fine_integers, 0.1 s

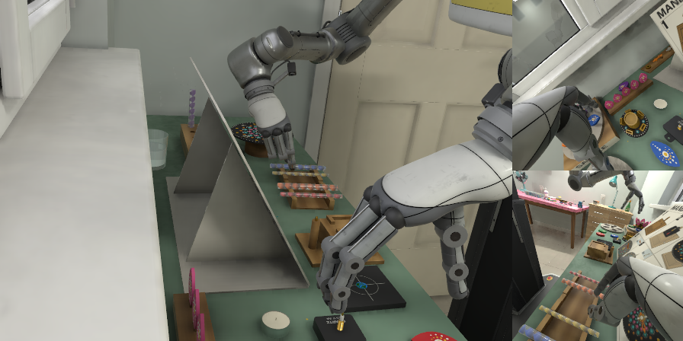R 381 -157 68, -37 1 -93, 3 100 0, 10, tips 16 32 134, 17 69 136, 7 47 80, -11 43 71. L 434 468 198, 0 0 -100, -100 0 0, 104, tips 9 10 133, 25 -112 135, 6 -113 135, -11 -113 131. Base. Camera 647 840 463, -18 -91 -38, -98 16 9
38058,-15745,6845,-445,-27614,-98,989,1554,3201,13376,1690,6916,13551,658,4704,7988,-1072,4326,7099,43434,46832,19812,22197,-22196,-17,10370,877,988,13310,2492,-11248,13484,649,-11253,13532,-1139,-11327,13128,0,0,0

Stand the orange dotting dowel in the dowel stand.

36254,-12528,6196,-264,-26136,-326,981,1594,3254,13385,1676,6889,13544,650,4714,8008,-1074,4326,7108,43431,46862,19813,22202,-22201,3,10370,877,988,13310,2492,-11248,13484,649,-11252,13532,-1139,-11327,13128,4,13,1
